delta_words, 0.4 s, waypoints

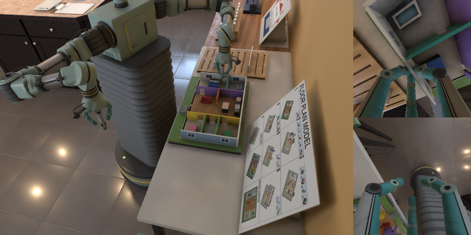R -353 718 723, 0 100 0, -46 0 89, 44, tips 0 -30 147, 26 15 147, -26 15 147. L 192 854 1181, -1 100 -1, -27 -2 -96, 1, tips 0 10 145, 5 -6 143, -5 -6 143. Base. Camera 928, -5 70 71, 100 8 0

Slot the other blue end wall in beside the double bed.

R right 0 tipaway 0 open 1t500500500i500500500m500500500 L down 3 tipaway 0 open 6t500504501i504499501m496499501 B500500500
